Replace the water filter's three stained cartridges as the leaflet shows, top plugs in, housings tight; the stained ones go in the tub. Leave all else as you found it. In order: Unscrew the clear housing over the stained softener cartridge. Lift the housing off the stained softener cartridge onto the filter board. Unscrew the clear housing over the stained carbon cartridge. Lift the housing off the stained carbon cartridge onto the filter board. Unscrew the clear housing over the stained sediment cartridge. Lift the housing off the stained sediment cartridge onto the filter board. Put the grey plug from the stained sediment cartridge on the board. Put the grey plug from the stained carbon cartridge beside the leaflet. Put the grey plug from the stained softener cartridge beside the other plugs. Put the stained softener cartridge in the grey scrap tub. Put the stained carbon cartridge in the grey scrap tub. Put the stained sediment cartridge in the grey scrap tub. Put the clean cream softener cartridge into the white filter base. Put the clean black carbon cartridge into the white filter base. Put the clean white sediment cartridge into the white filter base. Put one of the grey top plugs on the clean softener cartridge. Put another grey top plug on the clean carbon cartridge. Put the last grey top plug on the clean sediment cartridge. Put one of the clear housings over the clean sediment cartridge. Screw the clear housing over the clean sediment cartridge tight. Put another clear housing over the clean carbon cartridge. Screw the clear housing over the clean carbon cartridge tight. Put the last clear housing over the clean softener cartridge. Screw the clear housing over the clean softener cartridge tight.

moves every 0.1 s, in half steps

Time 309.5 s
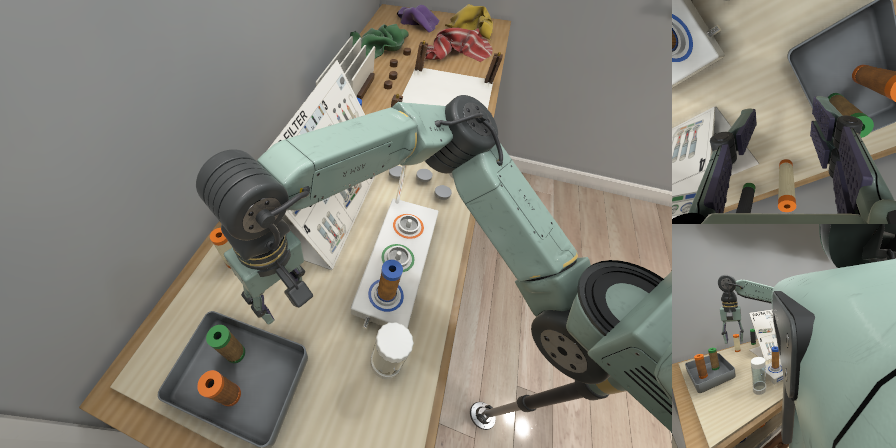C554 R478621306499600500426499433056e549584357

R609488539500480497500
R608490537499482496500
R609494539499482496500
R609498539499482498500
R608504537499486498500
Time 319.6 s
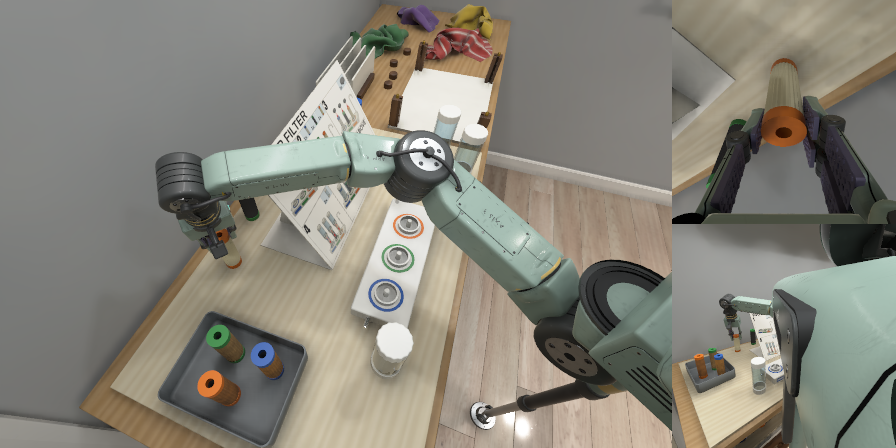C554 R435643348486595527411500454036e531595349

hold
hold
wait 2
R502480499
R506460498
R526446485
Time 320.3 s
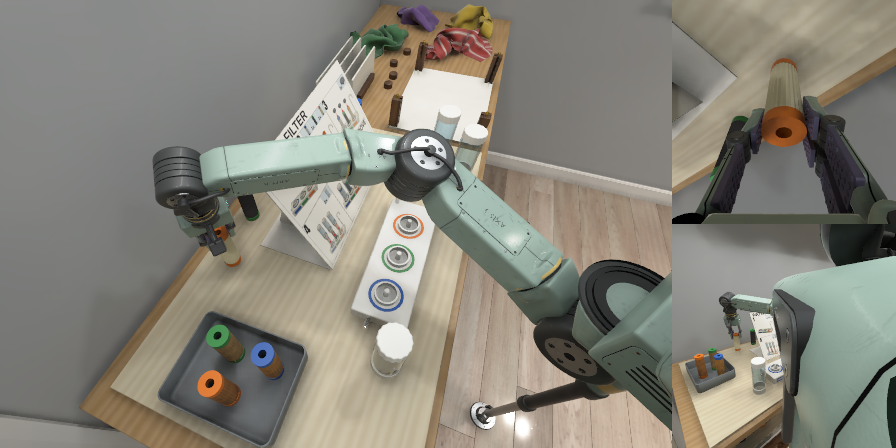C554 R435639348486595526411500454036e532594348

R551446474
R575454464e553470530
R589460459499500498500e556484538
R596466458
R601470462
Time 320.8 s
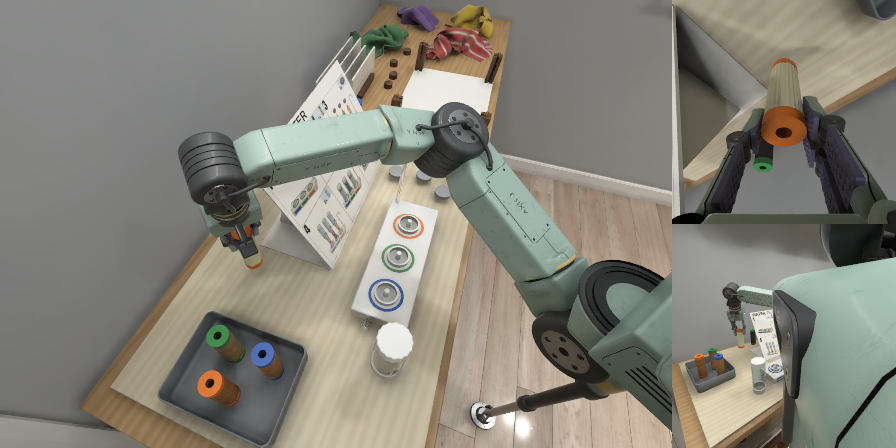C554 R455627338485595527411499454036e545586356

R606474468
R606476478
R607480490
R608484501
R609488519
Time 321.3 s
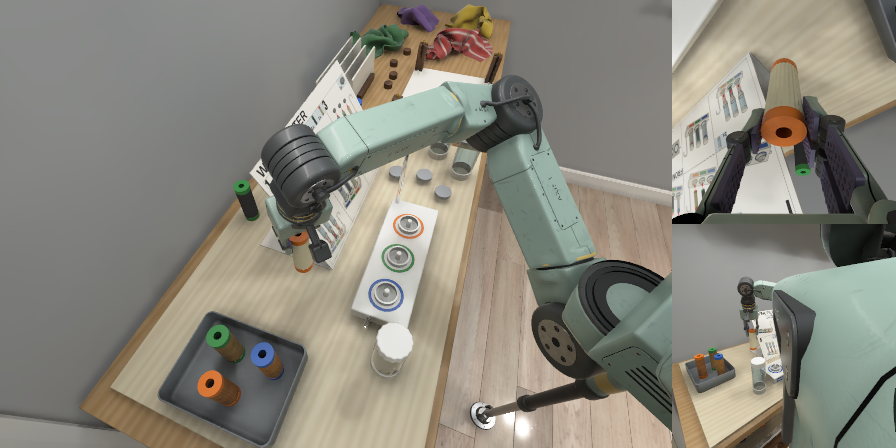C554 R483621334485595527411499454036e567581364

R605492534
R602496546499500498500
R598498551
R596498558e609522516
R594500562e609526509
